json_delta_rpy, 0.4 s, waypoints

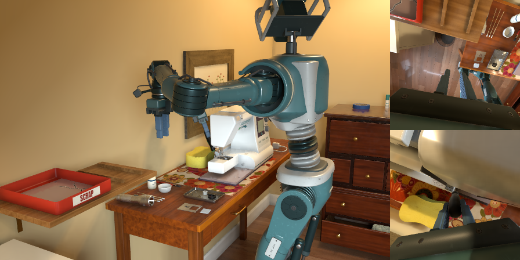R 516 -302 949, -28 -15 -95, -56 83 4, 25. L 359 328 1095, 1 0 -100, 1 -100 0, 24. Base. Camera -365 1397 1382, 48 -85 -21, -87 -49 -2

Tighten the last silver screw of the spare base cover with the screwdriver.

{"right": {"position": {"x": 1.4, "y": -0.3, "z": -0.5}, "rotation": {"roll": 15.9, "pitch": 1.2, "yaw": 48.9}, "grip": 0.00}, "left": {"position": {"x": -0.2, "y": -0.2, "z": -0.3}, "grip": 0.23}, "base": {"forward": -0.2, "left": -0.1, "turn_left": 0.0}}
